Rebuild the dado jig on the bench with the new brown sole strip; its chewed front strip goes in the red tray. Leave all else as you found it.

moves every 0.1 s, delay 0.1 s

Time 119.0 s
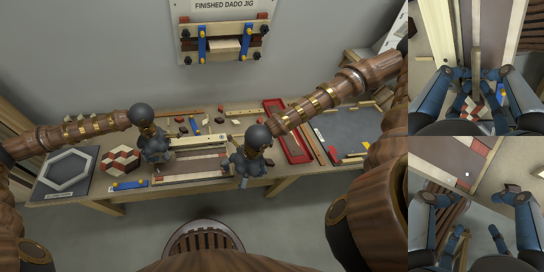C556 R542681319500600499598500481101t500440679i560500679m500560679r440501679e625551338 L450679341500600500578500437026t500523678i523499677m501478678r477501678e354604298

L539499504m497506497e530507530
L543499503i495503498e533508531
L543498504e534507529
L542499503e535506527
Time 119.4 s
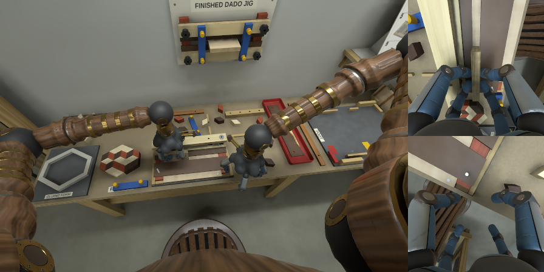C557 R541681319500600499598500481101t500440679i560500679m500560679r440501679e624551337 L467678343500600500578500437027t500523678i523499677m501477678r477501678e366606310

L539500503
L531500502
L520500501
L509500500i496504498m496507497r506496497
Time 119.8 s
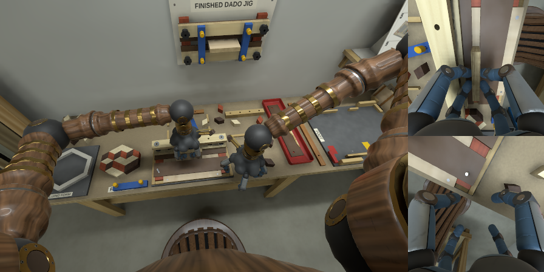C557 R541681319500600499598500481101t500440679i560500679m500560679r440501679e624551337 L482679344499600500578500437027t500523678i523499677m501477678r477501678e380609320

L502500499
hold
hold
Rt500503500i497500500m500497500r502499500 Li497504499m497505498r504497498
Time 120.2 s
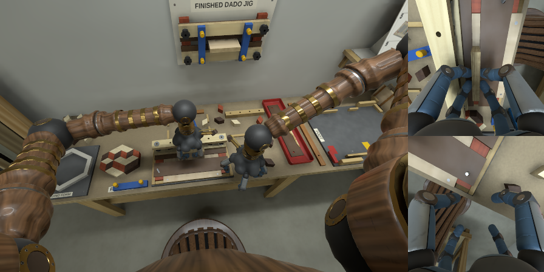C557 R541681319500600499598500481101t500440679i560500679m500560679r440501679e624551337 L484679344500600500578500437027t500523678i523499677m501477678r477501678e382610321

Rt500508500i492500500m500491500r508499500 Lt500499499i499501499m499502499r501499499
Rt500501500i498500500m500497500r502500500 Lt500501500i501500500m500499500r499500500
R500498500t500505499i493500499m500492499r507500499 L499497499t500501500i501500500m500499500r499500500
R502492507t500504500i497500500m500497500r503500500 L499487499t500502500i502500500m500498500r498500500
